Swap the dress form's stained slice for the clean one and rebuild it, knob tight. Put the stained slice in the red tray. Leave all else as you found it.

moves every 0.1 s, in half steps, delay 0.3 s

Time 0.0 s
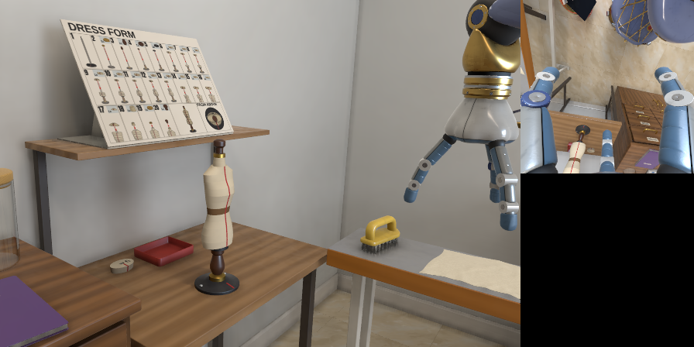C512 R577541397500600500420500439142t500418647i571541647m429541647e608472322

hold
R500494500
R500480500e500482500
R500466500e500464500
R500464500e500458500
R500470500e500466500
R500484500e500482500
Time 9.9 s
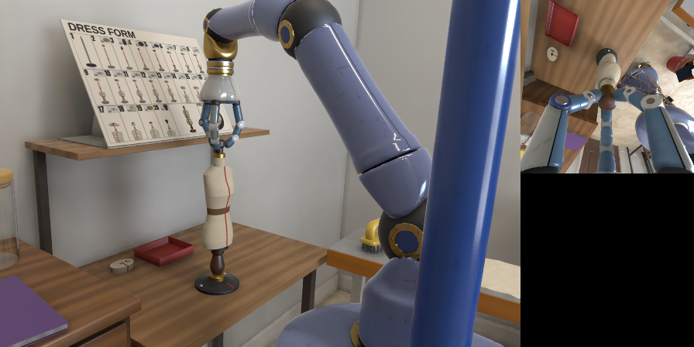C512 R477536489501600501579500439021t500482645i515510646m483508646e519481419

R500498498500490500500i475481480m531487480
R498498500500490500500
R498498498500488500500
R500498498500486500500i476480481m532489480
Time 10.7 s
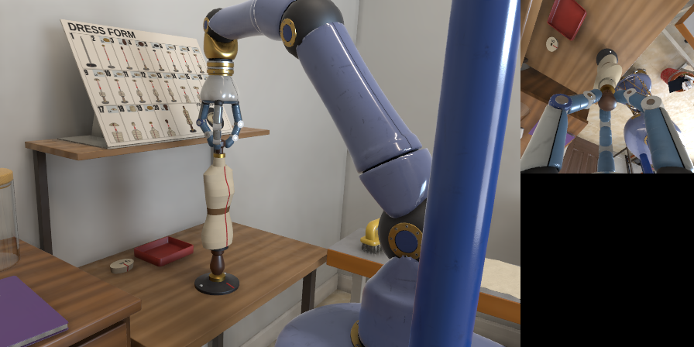C512 R477536489500600501589500454021t500483645i514512646m482506646e520480419

R500496498500482500500i478476480m534492479
R500498500500478500500
R500498500500470500500i478475480m534493479
R500496500500460500500
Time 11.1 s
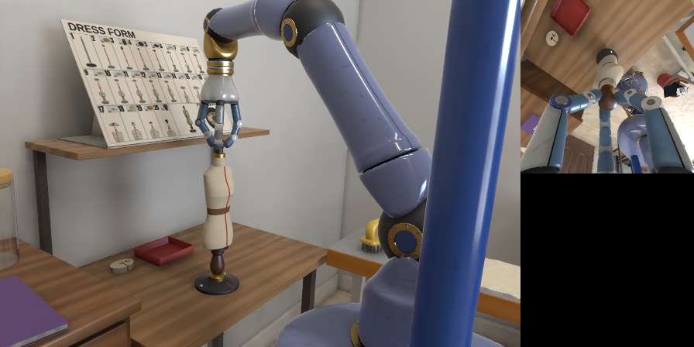C512 R477536489500600501593500462021t500483645i514513646m482506646e520480420

R500496500500448500500t499520489m535494479
R500498500500438500500
R502498500500426500500
R502496502500414500500t499520489m530489480
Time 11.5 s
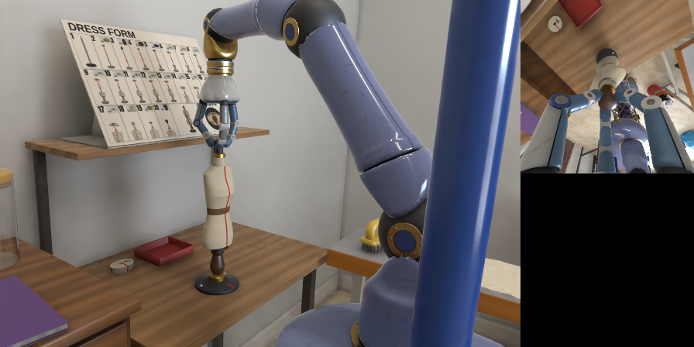C512 R477536489500600501599500488020t500483645i515512646m482507646e521480420

R499496506500402500500t499520489i471482480m527487481
R499498506500396500500t499520489i469483479
R499498506500394500500
R497498506500394500500i469484479m526485482
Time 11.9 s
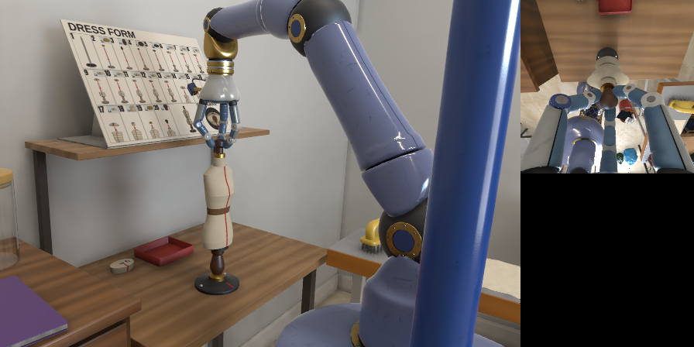C512 R478536488501600501589499546021t500483645i520506646m488512645e522480421

R497498504500394500500
R497496504500394500500
R495498503500392500500
R495498503500394500500t500521488i469485479m525485482
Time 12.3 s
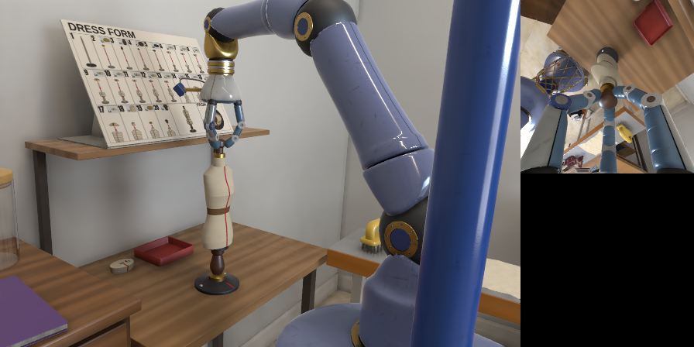C512 R478536488501600501527499596021t500482645i519507646m487511645e525480423

R496498501500394500500
R496496501500392500500
R498496500500394500500
R498496500500394500500
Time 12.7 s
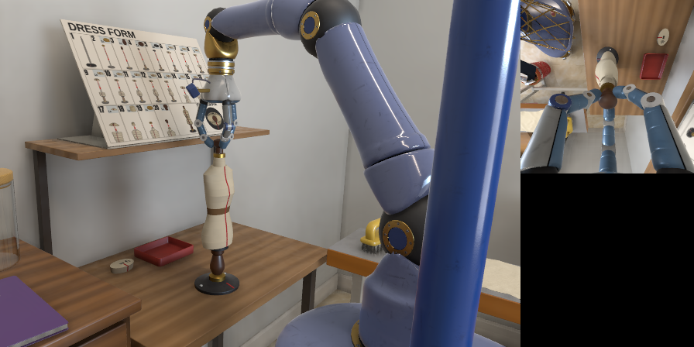C512 R478536489501600501448500585021t500482645i519507646m487511645e527480424

R498496500500394500500i468486479m525484482
R498496500500394500500
R500496498500394500500
R500496498500394498500
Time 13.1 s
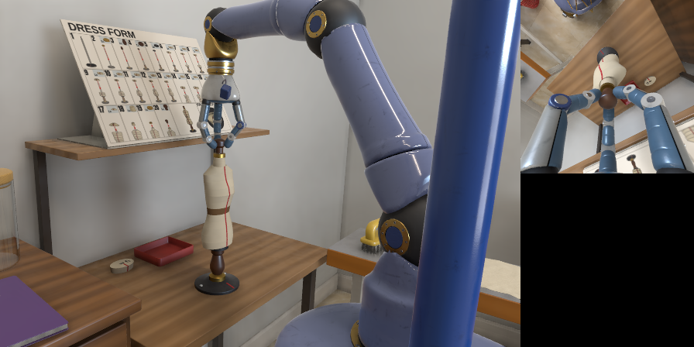C512 R477536489500600501402500520021t500482645i519507646m487511645e529480426

R500496500500394498500
R500496500498394500500
R502496500498394500500
R502496500500400500500
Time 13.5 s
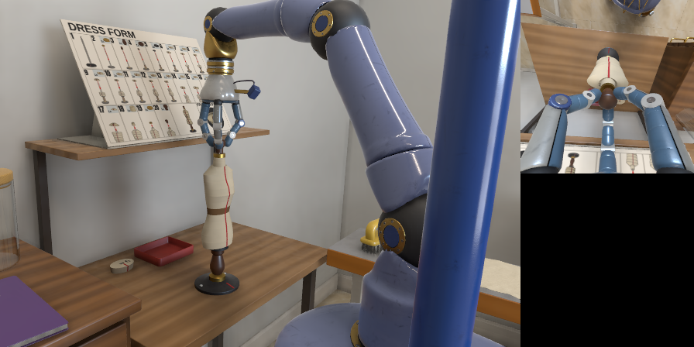C512 R477536489501600501418501442021t500482645i518508646m486510646e532480428

R502496500502440500500i469485479m525483481
R502496500502480500500
hold
hold
